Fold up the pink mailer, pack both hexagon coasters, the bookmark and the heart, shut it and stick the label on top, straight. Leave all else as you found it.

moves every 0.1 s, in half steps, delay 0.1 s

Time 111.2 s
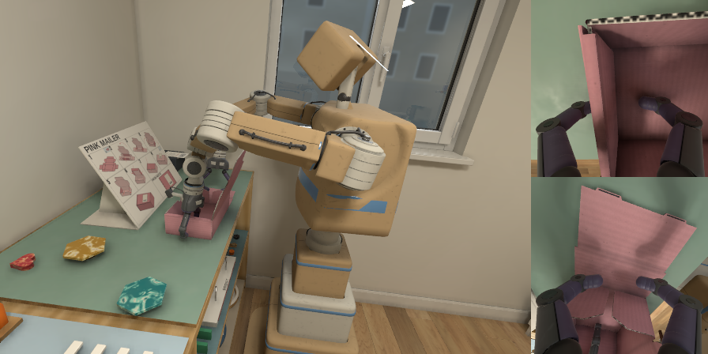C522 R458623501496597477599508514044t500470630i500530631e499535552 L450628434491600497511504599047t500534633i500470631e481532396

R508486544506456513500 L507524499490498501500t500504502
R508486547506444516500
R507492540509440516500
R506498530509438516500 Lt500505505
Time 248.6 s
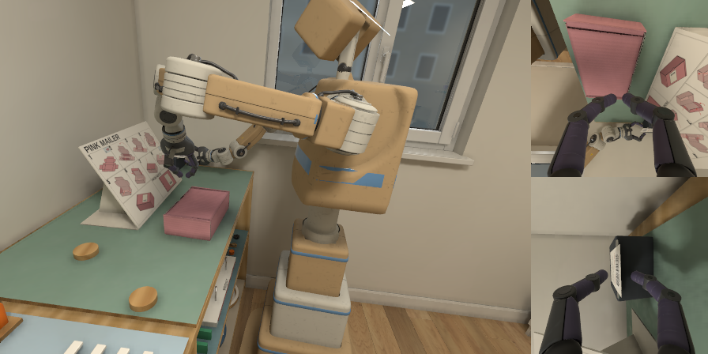C522 R409611574411521541519598491034t500475646i500525647e511553556 L444582445501590543400502498007t500512646i500488646e472511369

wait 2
Rt500505500i500495500
hold
Ri500495500
Rt500504500i500495500
Rt500504500i500495500
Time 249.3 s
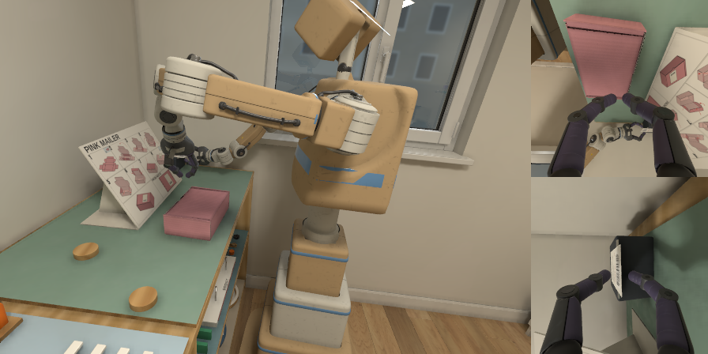C522 R409611574411521541519598491026t500479646i500521647e511553556 L444582445501590543400502498007t500512646i500488646e472511369

Rt500504500i500495500
Rt500504500i500495500
Rt500504500i500495500
Rt500504500i500495500
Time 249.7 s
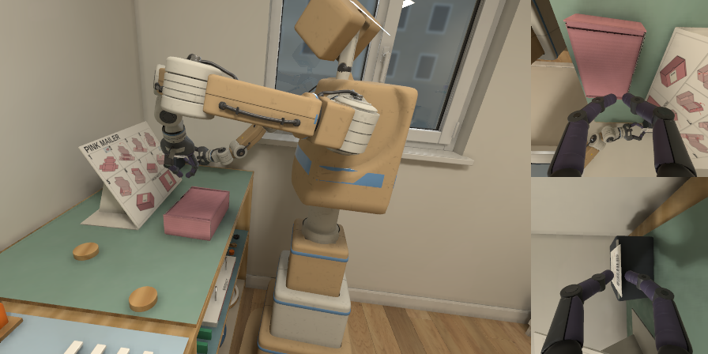C522 R409611574411521541519598491014t500484646i500515647e511553556 L444582445501590543400502498007t500512646i500488646e472511369

Rt500504500i500495500
Rt500504500i500495500
Rt500505500i500495500
Rt500504500i500495500
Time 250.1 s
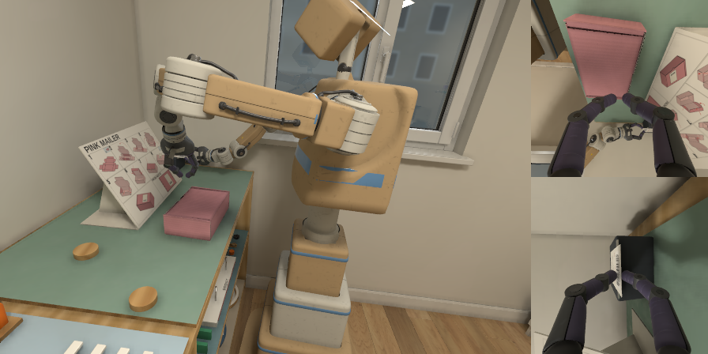C522 R409611574411521541519598491004t500489646i500509647e511553556 L444582445501590543400502498007t500512646i500488646e472511369

Rt500505500
Rt500503499i500495498
Rt500508495i500486492
Rt500513492i500477486
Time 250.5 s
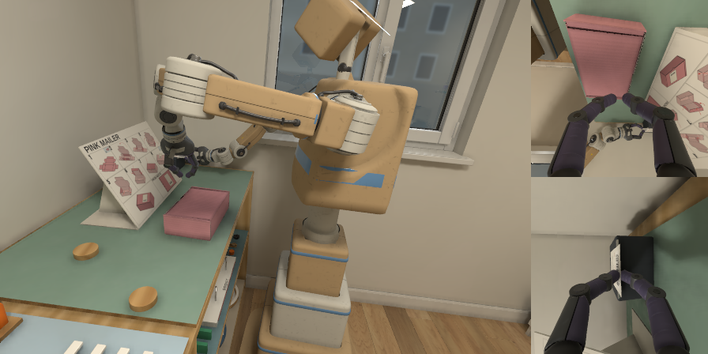C522 R409611574411521541519598491000t500493646i500507647e511553556 L444582445501590543400502498007t500512646i500488646e472511369

Rt500514492i500477487
Rt500514493
R504488496 L486488491497494500500
R504474496i500479488 L458470481490480498500
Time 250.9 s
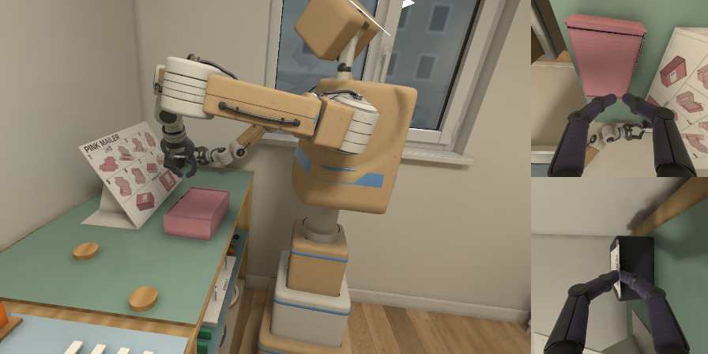C522 R409611574411521541519598491000t500493645i500505646e510553556 L444582445501590543400502498007t500512646i500488646e472511369

R504458496 L436460477489470499500
R506444497 L424462480493464501500
R503434497 L419468482497462503500
R503426494 L416470488498458504500
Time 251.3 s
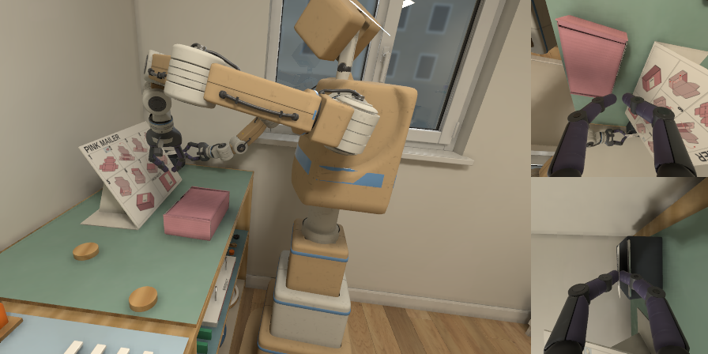C522 R409604574411521541519598491000t500493645i500504646e511547560 L432576441495593537402502480007t500512646i500488646e473506375

R510426475500496497500 L437476493498466504500
R522430447502494493500 L469486496501480504500
R531436421500490492500 L494494497
R534442404502490490500
